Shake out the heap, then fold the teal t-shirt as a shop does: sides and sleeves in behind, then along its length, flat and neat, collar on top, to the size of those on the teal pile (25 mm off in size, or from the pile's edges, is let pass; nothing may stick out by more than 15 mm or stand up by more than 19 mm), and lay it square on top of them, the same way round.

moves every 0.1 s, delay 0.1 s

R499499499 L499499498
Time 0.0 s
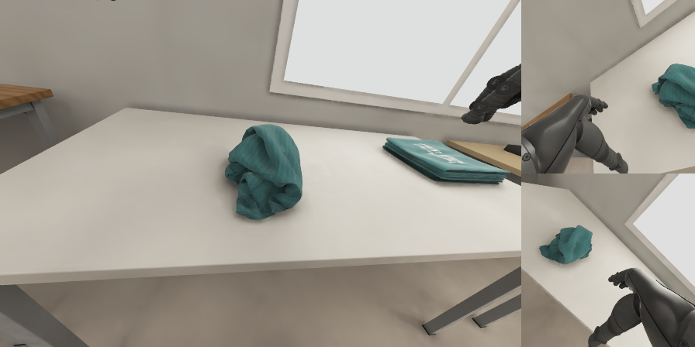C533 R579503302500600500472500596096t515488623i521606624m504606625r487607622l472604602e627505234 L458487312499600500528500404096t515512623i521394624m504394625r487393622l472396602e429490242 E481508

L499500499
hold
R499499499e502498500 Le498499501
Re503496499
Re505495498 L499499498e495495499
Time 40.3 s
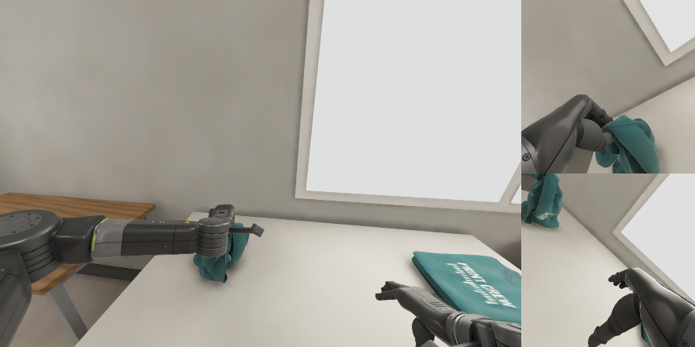C521 R574608314499598518497482598096t515488623i521606624m504606625r487607622l472604602e635537235 L476596380497587549505549413003t516466625i522447627m502449626r487453622l472451609e403551311 E508520

L522534475492501499500t504461481e517510510
L522535474492501500500e517514510
L522533475492501500500e519514510
L523533474492501500500e521516510
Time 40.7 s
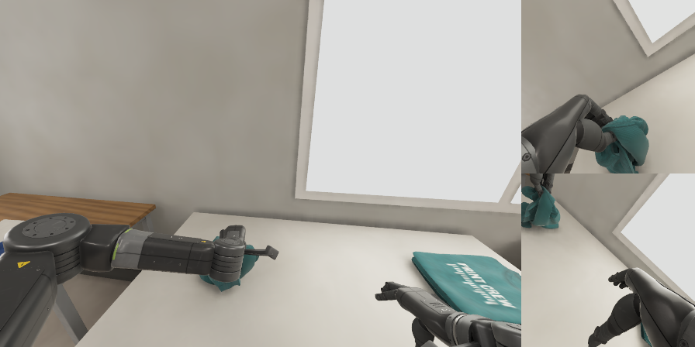C521 R574608314499598518497482598096t515488623i521606624m504606625r487607622l472604602e635537235 L485610369498592539504539408003t516466625i522447627m502449626r487453622l472451609e410555315 E508520

L524532474492501499500e522516509
L525531473492501499500e525515509
L524531473492500500500
L525531472492501500500
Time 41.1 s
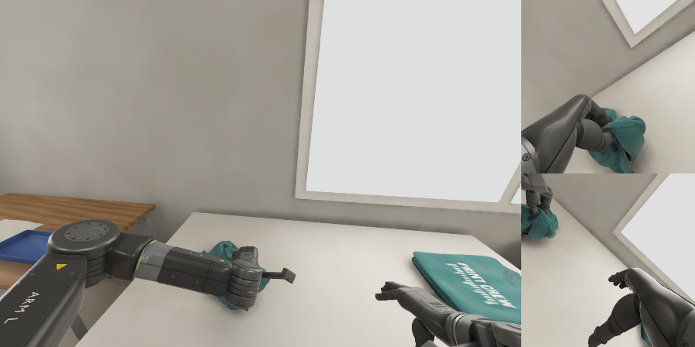C521 R574608314499598518497482598096t515488623i521606624m504606625r487607622l472604602e634537235 L495623359499596529504529404003t516466625i522447626m502449626r487453622l472451609e419561319 E508520

L525529472492501499500
L525529472492501499500
L526529472492500499500e529519503
L527528471493501500500
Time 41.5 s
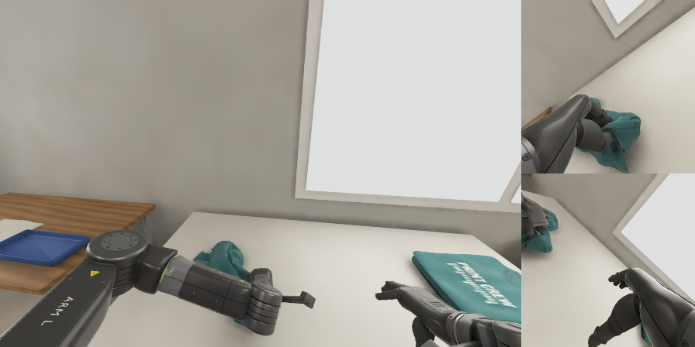C521 R574608314499598518497482598096t515488623i521606624m504606625r487607622l472604602e634537235 L505635347499598519503519402003t516466625i522447626m502449626r487453622l472451609e429569321 E508520

L526526472493501500500
L521522476494501500500
L515515483496500499500
L507507490498500499500
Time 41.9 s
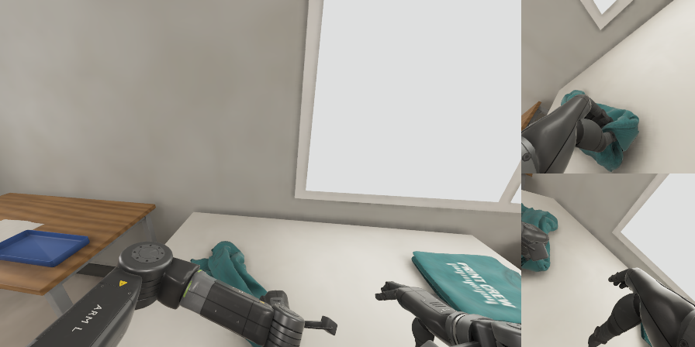C521 R574608314499598518497482598096t515488623i521606624m504606625r487607622l472604602e634537235 L514645338499599511502511401003t516466625i522447626m502449626r487453622l472451609e440577321 E508520

L502502496
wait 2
L499499500
E500502
E498520
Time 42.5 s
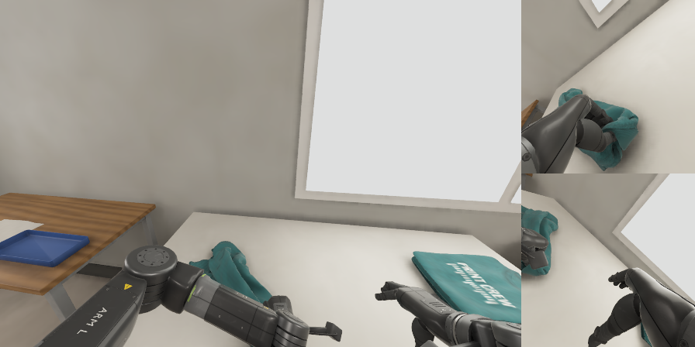C521 R574608314499598518497482598096t515488623i521606624m504606625r487607622l472604602e634537235 L516647335500600509502509400003t516466625i522447626m502449626r487453622l472451609e442579321 E508520

E494548
E490573
E489580
E491564
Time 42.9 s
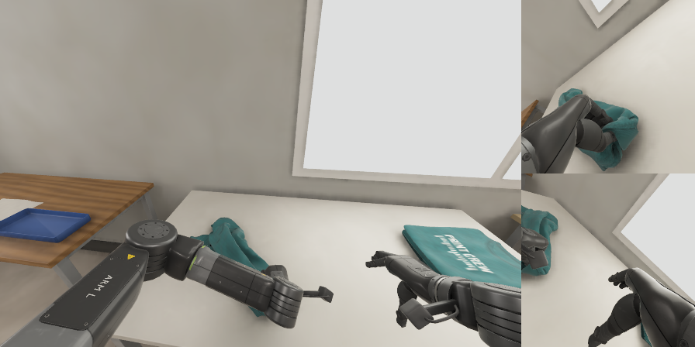C530 R573605316498598518495482598096t515488623i521606624m504606625r487607622l472604602e634534239 L514644337500600509504509400003t516466625i522447626m502449626r487453622l472451609e440576321 E507529

hold
hold
hold
hold
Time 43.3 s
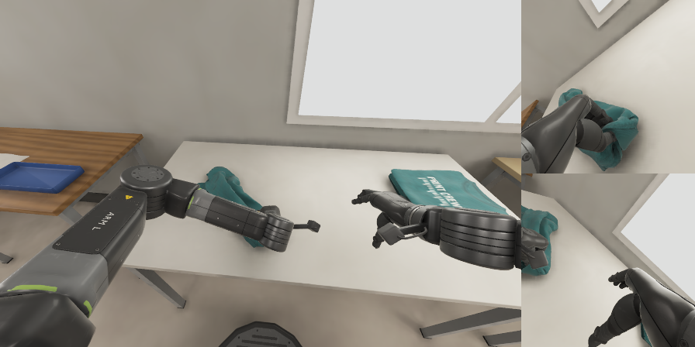C542 R570601321498598518492482598096t515488623i521606624m504606625r487607622l472604602e634530246 L511640340499600509507509401003t516466625i522447626m502449626r487453622l472451609e438572321 E505542

hold
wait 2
L506505498499503500500
L513511496499505500500
L518515494500506500500e516506500
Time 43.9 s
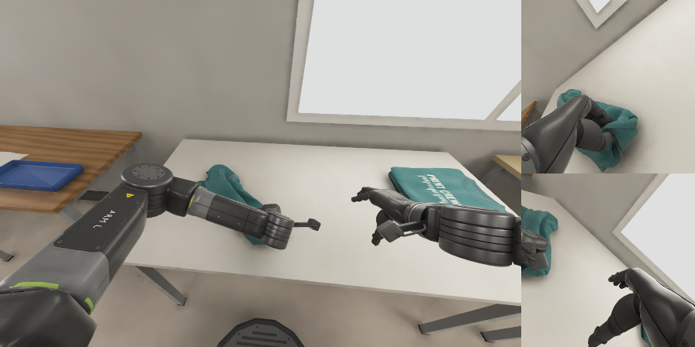C543 R570601321498598518492482598096t515488623i521606624m504606625r487607622l472604602e634530246 L512640340499600509506509401003t516466625i522447626m502449626r487453622l472451609e438572321 E505542

L517514494500506500500
L511508496
hold
hold
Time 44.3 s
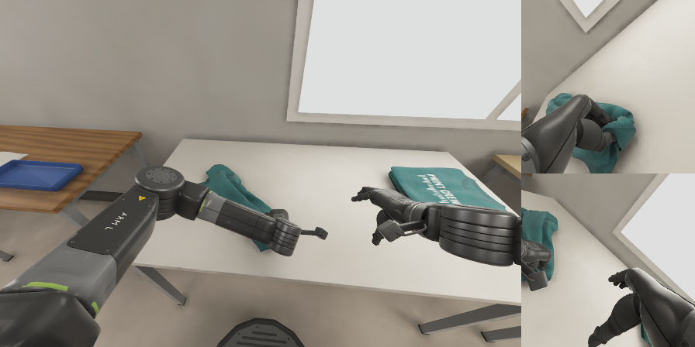C543 R570601321498598518492482598096t515488623i521606624m504606625r487607622l472604602e634530246 L518646338499600508499508400003t516466625i522447626m502449626r487453622l472451609e443575321 E505542

hold
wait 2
Lt503466485i497519492m502507496r500497500l499497501
Lt500487495i499501499m501493499r499486502l497488502
Lt499510499i499480501m500480501r499475502l498476502
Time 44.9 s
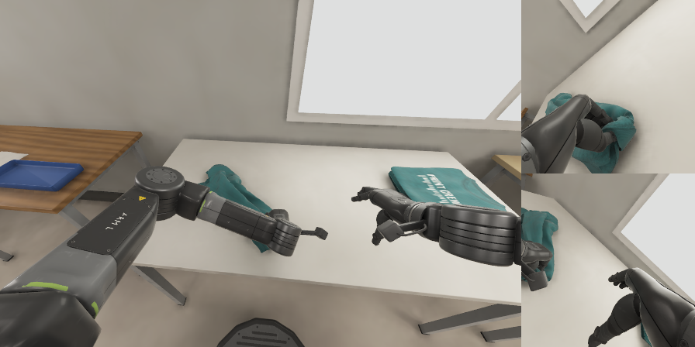C543 R570601321498598518492482598096t515488623i521606624m504606625r487607622l472604602e634530246 L518646338500600508499508400003t516467625i522447626m503449626r487453622l472451609e444575321 E505542

L499500500t499520499i498476499m501478500r499471499l500475500
L499500500t500524500i498478498m502482499r501479499
Li499487498m501487499r501490498l502492499
Lt500505500i500495499m500493500l502494499
